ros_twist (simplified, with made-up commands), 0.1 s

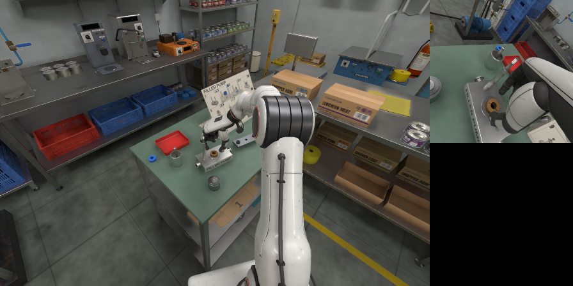R 687 -8 93, 0 2 -100, 42 91 1, 29, tips 21 31 176, 22 102 178, 9 61 105, -14 57 94, -31 55 85. Base. Head -13 42. Camera 23 138 743, 72 -16 -67, -22 -98 0

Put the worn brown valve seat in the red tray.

twist: {linear: {x: -0.003, y: 0.002, z: -0.089}, angular: {x: 0.00, y: 0.00, z: 0.00}}
gripper: {position: 0.030}
thumb: {thumb_x: 0.000, thumb_y: 0.000, thumb_z: 0.000}
index: {index_x: 0.000, index_y: 0.000, index_z: 0.000}
middle: {middle_x: 0.000, middle_y: 0.000, middle_z: 0.000}
ring: {ring_x: 0.000, ring_y: 0.000, ring_z: 0.000}
little: {little_x: 0.000, little_y: 0.000, little_z: 0.000}
cmd_vel: {linear: {x: 0.000, y: 0.000}, angular: {z: 0.00}}
head: {pan: 0.00, tilt: 0.00}
